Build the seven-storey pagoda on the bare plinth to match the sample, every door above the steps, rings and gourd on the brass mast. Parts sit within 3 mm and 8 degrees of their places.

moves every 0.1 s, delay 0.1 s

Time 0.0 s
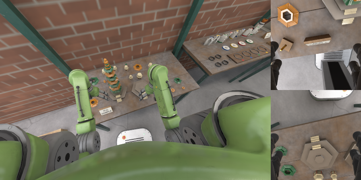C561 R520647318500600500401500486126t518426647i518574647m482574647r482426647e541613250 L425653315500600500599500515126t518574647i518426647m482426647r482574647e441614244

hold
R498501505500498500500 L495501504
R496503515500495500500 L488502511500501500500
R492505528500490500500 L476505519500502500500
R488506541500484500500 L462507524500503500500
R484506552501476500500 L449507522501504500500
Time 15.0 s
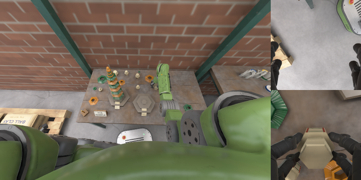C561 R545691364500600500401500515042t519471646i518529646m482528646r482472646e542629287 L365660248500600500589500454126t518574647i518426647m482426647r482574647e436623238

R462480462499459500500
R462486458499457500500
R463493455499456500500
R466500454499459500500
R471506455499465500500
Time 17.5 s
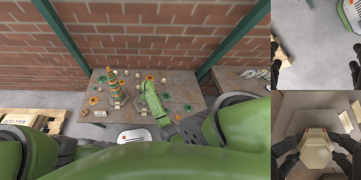C561 R515691326500600500447500415042t519471646i518529646m482528646r482472646e540632254 L365660248500600500589500454126t518574647i518426647m482426647r482574647e436623238

hold
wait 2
Rt500509498i500487497m500487497r500513497 Lt500494500i500506500m500506500r500494500
Rt500500501i500499500m500499500r500501500 Lt500489500i500511500m500511500r500489500
Rt500499500i500501500m500501500r500499500 Lt500489500i500512500m500512500r500489500
R501500500t500499500i500501500m500501500r500499500 Lt500491500i500511500m500511500r500489500
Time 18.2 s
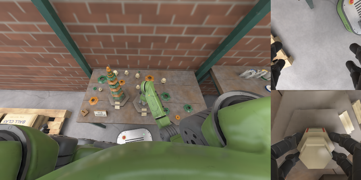C561 R514692326500600500447500415045t519470647i518530646m482530646r482470647e540632254 L365660248500600500589500454115t518565647i518435647m482435647r482565647e436623238

R501491500t500499499i500502500m500502500r500499500 Lt500494500i500511500m500511500r500489500
R500481500t500498500i500502500m500502500r500498500 Lt500495500i500511500m500511500r500489500
R500471500t500494500i500506500m500506500r500494500 Lt500495500i500511500m500511500r500489500
R501468501500501500500t499495500i500505500m500505500r500495500 Lt500493500i500511500m500511500r500489500
R502470510500503500500i500503500 Lt500492500i500511500m500511500r500489500
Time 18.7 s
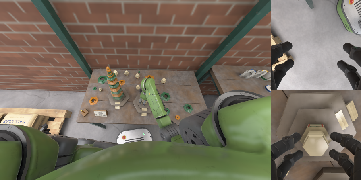C561 R514682326500600501447501415054t519465647i518535647m482534647r482466647e540630254 L365660248500600500589500454087t518555647i518452647m482452647r482549647e436623238

R506474521499506500500 Lt500491500i500510500m500510500r500490500
R515477534499510500500 Lt500491500i500505500m500505500r500495500
R526479543500513500500 Lt500491500i500503500m500503500r500496500
R538484544500515500500 Lt500496500i500501500m500501500r500499500
R548488539500517500500 Lt500496499i500512498m500512498r500488498
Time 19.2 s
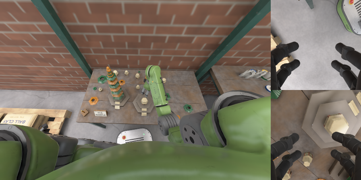C561 R523669342499600500434500425057t518463646i518536647m482536646r482464647e538625266 L365660248500600500589500454063t518541647i518462647m482462647r482538647e436623238

R557494530500519499500 Lt500498500i500501500m500501500r500499500
R562498521501520499500 Lt500494499i500506499m500506499r500494499
R565501510501521499500 Lt500498500i500495500m500495500r500505500
R566502502501522499500 Li500496500m500496500r500504500
R566504493500521499500
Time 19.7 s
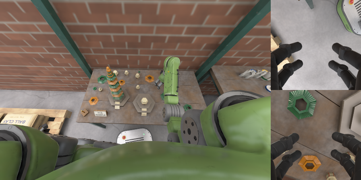C561 R554667354499600500411499454057t518463646i518536647m482536646r482464647e544622280 L365660248500600500589500454054t518536646i518466646m482466646r482534646e436623238

R565505486500521499500
R562506480500521499500
R560506474500521499500
R557505467500521499500
R554503461500520499500
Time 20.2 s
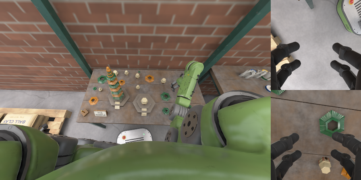C561 R588669345499600500400499491057t518463646i518536647m482536646r482464647e554623278 L365660248500600500589500454057t518536646i518463646m482463646r482537646e436623238

R550502456500518499500
R545500452500517499500
R538498446499517499500
R531496447499515499500
R518497465499509499500
